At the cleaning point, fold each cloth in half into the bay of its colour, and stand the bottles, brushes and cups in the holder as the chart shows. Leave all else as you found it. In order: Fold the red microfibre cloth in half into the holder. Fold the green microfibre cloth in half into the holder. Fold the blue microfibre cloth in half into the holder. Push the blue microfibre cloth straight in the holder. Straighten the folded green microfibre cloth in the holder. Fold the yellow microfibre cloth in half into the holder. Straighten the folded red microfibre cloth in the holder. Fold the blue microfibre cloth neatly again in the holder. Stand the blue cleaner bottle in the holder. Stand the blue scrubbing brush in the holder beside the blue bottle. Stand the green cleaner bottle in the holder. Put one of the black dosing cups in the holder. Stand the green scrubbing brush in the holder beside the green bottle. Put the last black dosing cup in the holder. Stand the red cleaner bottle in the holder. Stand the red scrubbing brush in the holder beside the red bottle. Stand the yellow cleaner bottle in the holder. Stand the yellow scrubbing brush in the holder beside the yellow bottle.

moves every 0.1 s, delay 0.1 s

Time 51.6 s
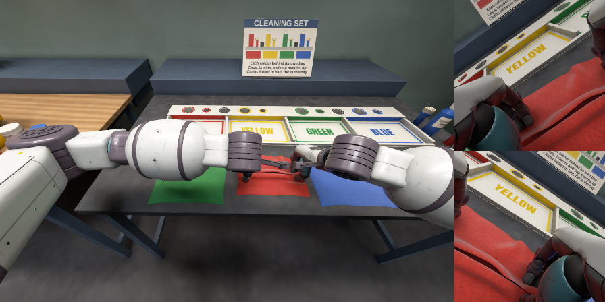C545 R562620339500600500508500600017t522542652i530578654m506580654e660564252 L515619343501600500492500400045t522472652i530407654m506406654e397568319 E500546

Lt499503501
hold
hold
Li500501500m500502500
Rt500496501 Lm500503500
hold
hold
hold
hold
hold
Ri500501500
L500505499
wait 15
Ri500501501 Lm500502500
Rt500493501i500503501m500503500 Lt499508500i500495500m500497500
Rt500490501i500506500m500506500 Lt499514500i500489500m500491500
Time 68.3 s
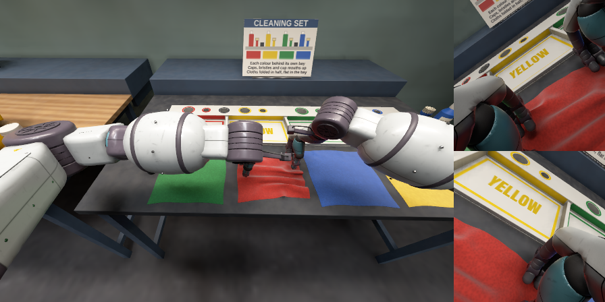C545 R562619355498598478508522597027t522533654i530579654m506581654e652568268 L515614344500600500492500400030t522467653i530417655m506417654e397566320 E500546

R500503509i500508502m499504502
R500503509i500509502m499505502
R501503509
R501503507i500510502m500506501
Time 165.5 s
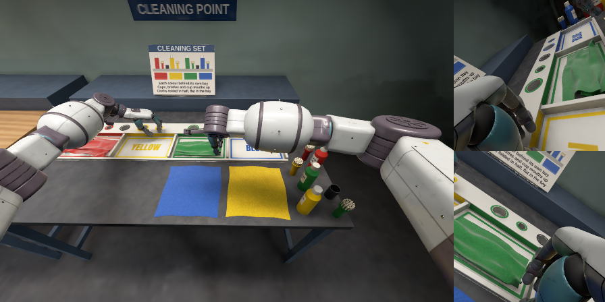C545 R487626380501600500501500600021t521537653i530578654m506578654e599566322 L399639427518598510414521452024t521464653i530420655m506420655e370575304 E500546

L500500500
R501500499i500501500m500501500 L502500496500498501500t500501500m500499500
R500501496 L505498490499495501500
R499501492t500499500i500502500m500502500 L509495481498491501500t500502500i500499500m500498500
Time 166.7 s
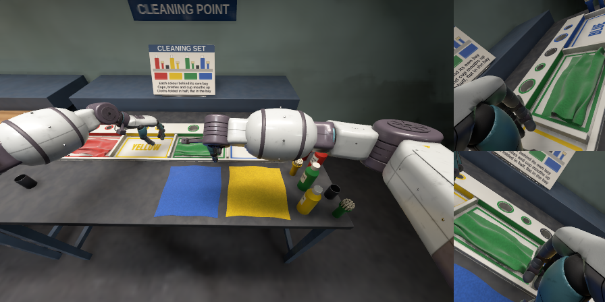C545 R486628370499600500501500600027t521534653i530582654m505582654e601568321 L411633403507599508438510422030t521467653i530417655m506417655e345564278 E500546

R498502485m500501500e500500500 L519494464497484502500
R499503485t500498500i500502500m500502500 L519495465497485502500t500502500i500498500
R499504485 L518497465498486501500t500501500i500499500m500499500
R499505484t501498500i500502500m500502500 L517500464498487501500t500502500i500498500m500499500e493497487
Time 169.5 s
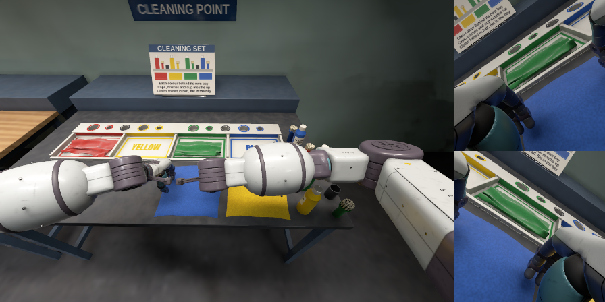C545 R484645345500600500502500600042t521527653i530589654m505589655e600580317 L437644347499600500498500400042t521473653i530411655m505411655e338568263 E500546

R500515500 L499516499
R501514499500501499500 L500513499
R500510499 L500509500
L500505500
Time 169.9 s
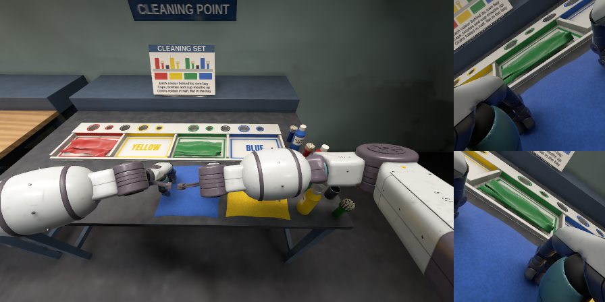C545 R484651344500600500503500600042t521527653i530589654m505589655e599583316 L436650346500600499497499400042t521473653i530411655m505411655e338570262 E500546

R500502500
hold
hold
R500501500
R500503500 L500502500
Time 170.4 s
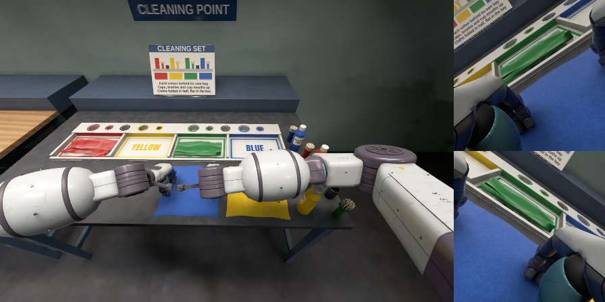C545 R484652344501600500503500600042t521527653i530589654m505589655e599583316 L436651346500600499497499400042t521473653i530411655m505411655e338571262 E500546

R500504500 L500504500
R500505500 L500505500
R500505500 L500505500
R500506500 Li500499500
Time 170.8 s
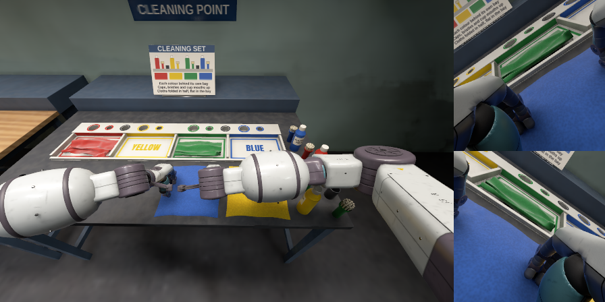C545 R484653345500600500503500600042t521527653i530589654m505589654e599584316 L436652347500600500497500400042t521473653i530412655m505411654e338571262 E500546

Rm501500500 L500505500
Rt501499501
R500505500 Li500499500m501500500
R500504500i500499500
Rm500499500 Lt501501500
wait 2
Rt501498500 Li500498500
Rm500499501
R500504501500500500500 L500504500
Rt501498501
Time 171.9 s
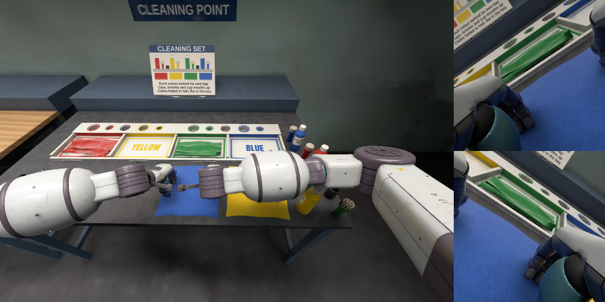C545 R484653345500600499503501600042t521527653i530589654m506589654e599584316 L436652347500600500497500400042t521473653i530411654m506411654e338571262 E500546

Lt501501501m500500501
R500505499
Rm500501500
Rt501498500 L500505500
R500505500 Li500501500
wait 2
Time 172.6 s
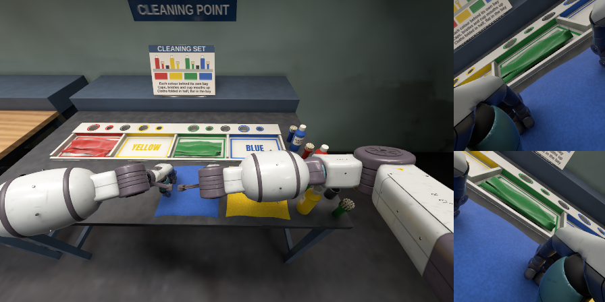C545 R484653345501600499503501600041t521527653i530589654m506589654e599584316 L436652347500600500497500400042t521473654i530410654m506411654e338571263 E500546

Lm499499500
Ri500501500
Rt501500500i500499500m500499500 Lt501499499i500501500m500501500
Rt501503500 L500504500t501497499m500501500
Rt501509498i500495499m500497499 Lt501493499i500503500m500502500
Rt501514498i500492499m500496499 L500505500t501488498i500506499m500503499
Rt501514497i500492498m500495499 Lt501486498i500508499m500504499
Rt501509498i500492498 Li500508498m500504499
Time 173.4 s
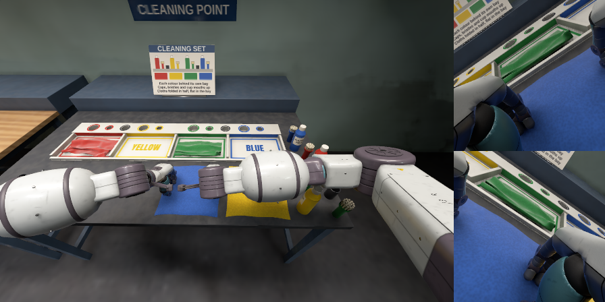C545 R484653345500600500503500600030t522536652i530586654m506587654e599584316 L436652347500600500497500400034t522467652i530412654m506412654e338571262 E500546

Rt500505499i500492499m500496500 Lt501492499i500508499m500504500
R500504498t500501500i500496500m500497500 Lt499510502i500501501m500500501
R500500500500500500500t500498501 L500500500500500500500
Rt500499501i500500501m500496500 Lm500499501
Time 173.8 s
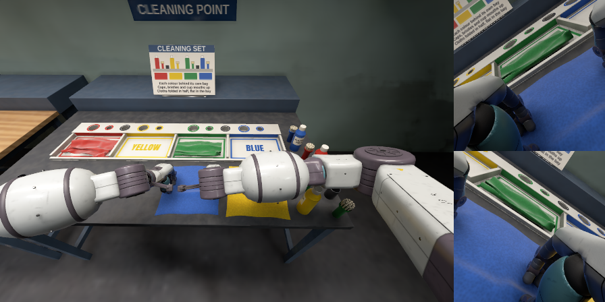C545 R484653345501600500503500600020t522542651i530579653m506585654e599584316 L436652347500600501497501400025t522461652i530417654m505414654e338572262 E500546

Ri500499500m500496500 Lt499507501i500497500
Rt500502500i500498500m500497500 Li500498500
Rt500503500i500498500m500497500 Lt500504501i500498500
Ri500498500 Lm501500500
R500502500t500501500i500499500 L500502500
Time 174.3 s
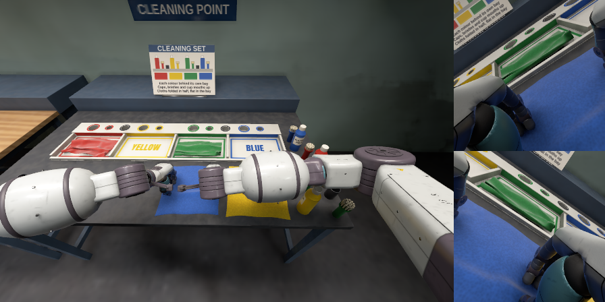C545 R484653345500600500503500600016t522542651i530578654m506580654e599584316 L436651347500600501497501400035t521469653i530414655m506414654e338571262 E500546

R500504500499500500500t499496501i500502500m500501500 L500504500499500500500t500502500i500501500
R500505500t499492502i500504501m500502501
Rt499491502i500505501 L500505500m499500500
Rt499490502i500505501m500503501
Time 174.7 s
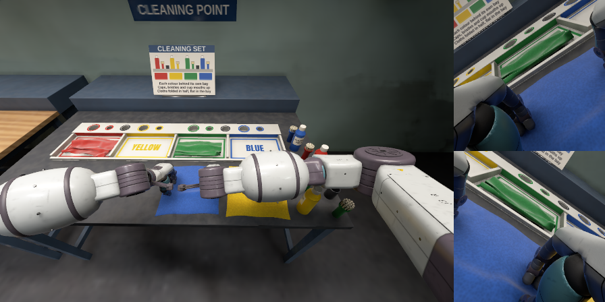C545 R484653345500600500503500600017t522541652i530578654m506580654e599585316 L436652348500600500497500400035t521470653i530414655m506414654e339572263 E500546

R500506500t499490502i500504501m500502501
Rt499490502i500504501 L500506499t501500500
Rt499489502m500502502 Lt501494499i500504499m500501500
R500505499t499488502i500504502m500503502 Lt501489498i500507498m500503499
Rt499489502i500505502 L499505500t502486497i500510498m500504499
Rt499497501i500501501m500501501 Li500507499
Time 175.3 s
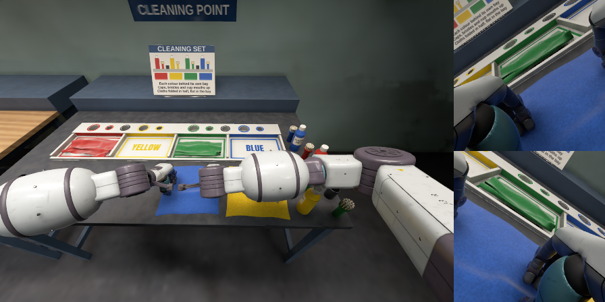C545 R484653345500600500503500600023t522537653i530581654m506580654e599585316 L437652347500600500497500400033t521469653i530417654m505414654e339572263 E500546

Rt500499500i500499500 L499505501t501491498m501505499
Rt500501500i500498500 Li500502500m500505500
Rt500507499i500495499m500498500 L500505499t500497500i500502500
R500500500500500500500t501512498i500492498m500496499 L500501500500500500500t499510503i500495502m500498501
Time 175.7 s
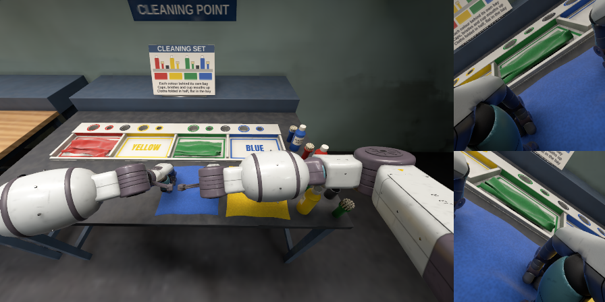C545 R484653345500600500503500600026t521534653i530581655m506580654e599585316 L436652348500600500497500400015t523456650i530424653m506416653e339572263 E500546

Rt501515496i500490497 Lt499505502i500498501m500500501
R499501501t501512497i500493498m500495498 L499501500t500498500i500503500m500502500
Ri500495499m500497499 Lt500491498i500506498m500504499
Li500506498m500504499
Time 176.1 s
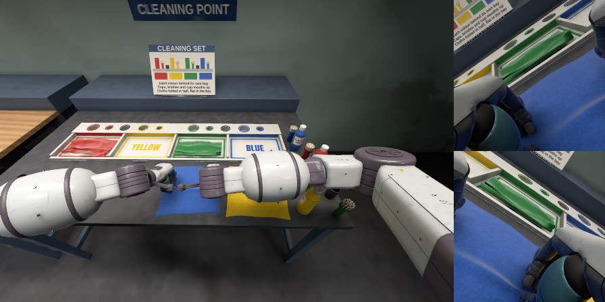C545 R484652345500600500503500600006t522547650i530572653m506576653e599585316 L437652348500600501497501400018t522458652i530423654m506417654e339572262 E500546

Rt500500501i500499500 Lt500496499i500503499
Rt500499501 L500501500t500501501i500500501
Rm500499500 Lt500503501i500498501m500500501
R500500500t499497501i500502501m500500501 L500500500t500504502i500498501
R500499500t499493502i500505502m500502502 Lt500504501
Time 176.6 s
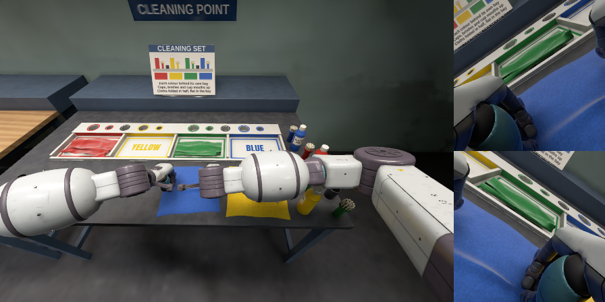C545 R484653345500600500503500600003t523549651i530570653m506574653e599585316 L436652348500600501497501400007t522452651i529429653m506421653e339572262 E500546

R500498500t499487502i500511502m500507501 L501499499t499507502i500494502m500497501
R500498501t499493502i500505501m500503501 L501498499499500500500t499506501i500495501m500500501
R500498501t500493501i500506500m500504500 L501497499t499511501i500491501m500497501
R500498501t500493500i500506500m500505500 L501497500t500512500i500490500m500495500
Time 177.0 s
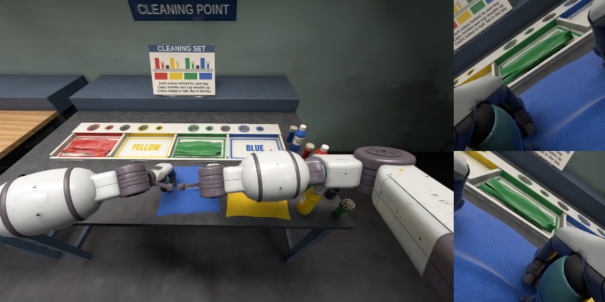C545 R484652345500600500503500600020t521539653i530578655m506579654e599584316 L437651347500600500497500400017t521459653i530423654m506419654e339572262 E500546

R500498500t500490500i500509500m500509500 Lt500513500i500488500m500491500
Rt500491500i500509500m500509500 L501499500t500512500i500488500m500489500
Rt500494500 Lt500512500i500489500m500488500
R500500500 Lt500510500i500491500m500491500
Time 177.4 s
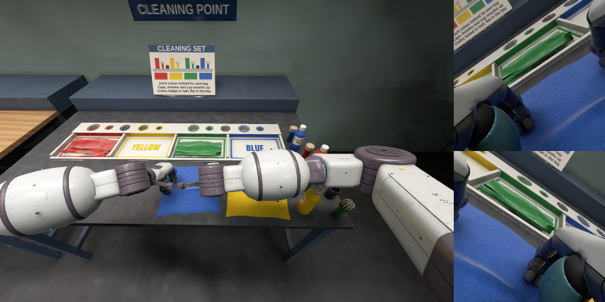C545 R484651345500600500503500600036t521530653i530586654m506586654e599584316 L437650347500600500497500400041t521472653i530411654m506411654e339571263 E500546

L500500500
hold
hold
hold
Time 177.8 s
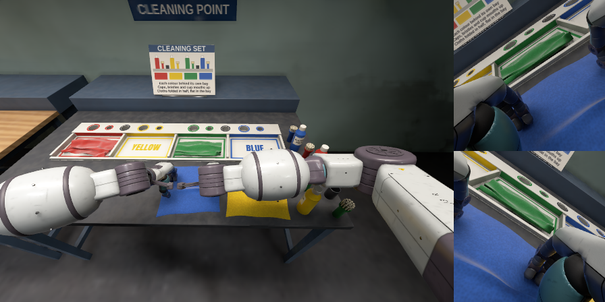C545 R484651345500600500503500600042t521527653i530589654m506589654e599584316 L437650347500600500497500400060t521482653i530402654m506402655e339571263 E500546

hold
R500502500 L500501499
R500503501
L500501499
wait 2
R500501499 L500501500
R500503500 L500503500
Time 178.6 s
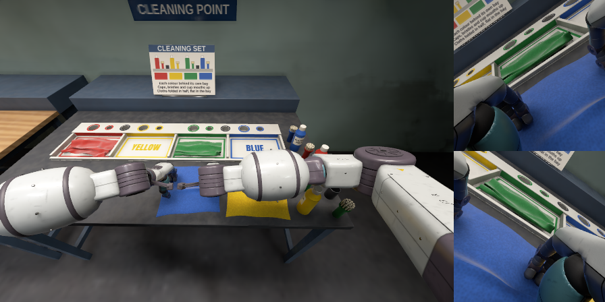C545 R484652346500600500503500600042t521527653i530589654m506589654e599584316 L437651347500600500497500400060t521482653i530402654m506402655e339571262 E500546

R500504500 L500505500
R500505500 L500505500
R500505500 L500505500
R500506500 L500506500
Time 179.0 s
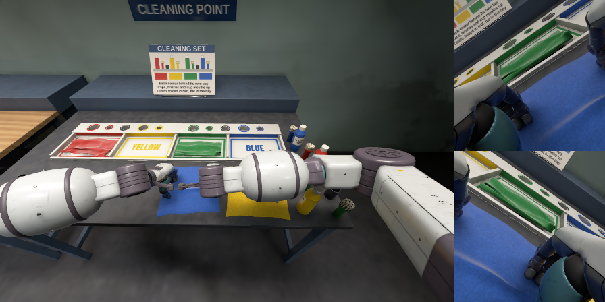C545 R484653346500600500503500600042t521527653i530589654m506589654e599585316 L437652347500600500497500400060t521482653i530402654m506403654e339572263 E500546

Lm500499501
L500505500t501500501
R500505500 Lm501498501
hold
Rt501499501
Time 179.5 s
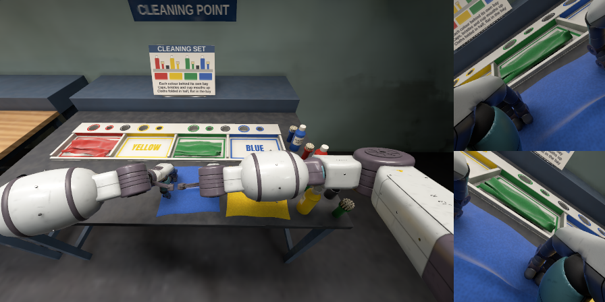C545 R484653346500600500503500600042t521527653i530589654m506589654e599585316 L437652348500600500497500400060t521482653i530402654m506402654e339572263 E500546

Rm500501501
hold
L500506500
Lt501501500m500498501
hold
R500505500t501498500 L500505500
Rt501499500i500499500m500499500 Lt501499500i500502500m500500501
L500506500t501497500
R500506500t501501500m500498500 Lt501491499i500505500m500502500
Rt501503500m500499500 Lt501486498i500508499m500504499
Rt501509498i500496499m500497499 L500507500t501484498i500508499m500505499
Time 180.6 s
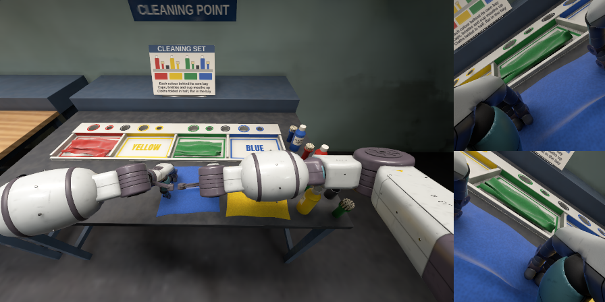C545 R484653346500600500503500600041t521527653i530588654m506589654e599585316 L437652347500600500497500400058t521482653i530404654m505403654e339572263 E500546

Rt501514498i500493499m500495499 L500506500t501486498i500507499m501506499
Rt501515497i500492499 Lt501489499i500505500m501507500
R500505501m500496499 Lt501491499i500505500m500507500
R500504501t501511497i500496499m500496499 Lt500494500i500505500m500508500
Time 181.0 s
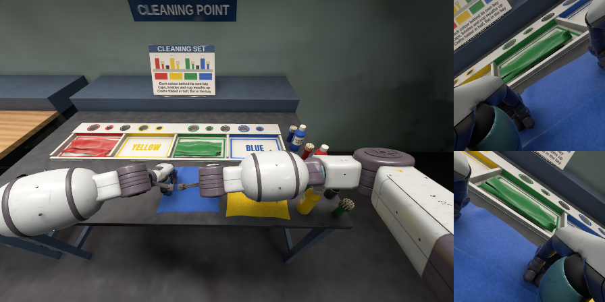C545 R484653346500600499503501600030t521533652i530582653m506586654e599585316 L437652348500600501497501400038t522467651i530412653m506405653e339572263 E500546

Rt501506499i500496499m500497500 Lt500494499i500505499m500508499
R500504499m500497500 Li500505499m500508499
R500504499 Lm500507500
Rm500496500 Lt500499500i500501500
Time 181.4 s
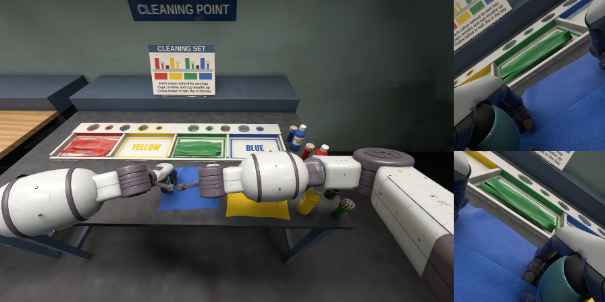C545 R484653346500600500503500600016t522544650i530577652m506583653e599586315 L437652347500600501497501400028t522462651i529417653m506411653e339572263 E500546

R500505499t500499501i500501501 L499506499t500502501i500499501
Rt499498501m500497500 Lt500502501i500499501
Rt499498501m500498501
Rm500497501 L499506498t500500501i500501500m500504500
Lt500496500i500503500m500505500
